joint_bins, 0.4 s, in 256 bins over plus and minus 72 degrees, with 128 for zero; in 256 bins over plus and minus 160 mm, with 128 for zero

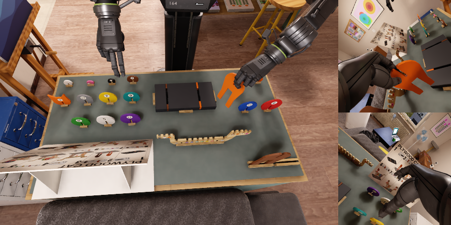R joints 118 53 -97 104 83 -75 48, 553 -210 304, 0 0 -100, 100 9 0, 81, tips 13 -11 103, 20 89 104, 5 90 105, -8 33 55, -18 33 50. L joints 105 58 -102 99 116 -43 -27, 557 169 213, 13 -16 -98, -50 84 -21, 2, tips 13 -31 104, 20 -46 105, 5 -45 105, -8 -36 47, -18 -35 43. Torso joints 713. Base. Camera 931 -64 710, -46 0 -89, -3 100 1

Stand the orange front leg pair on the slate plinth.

128 128 128 128 128 128 128 255 128 128 128 128 128 128 128 128 128 128 128 128 128 128 128 122 116 134 131 137 122 114 0 127 128 128 128 128 128 128 128 128 128 128 128 128 128 128 128 128 128 128
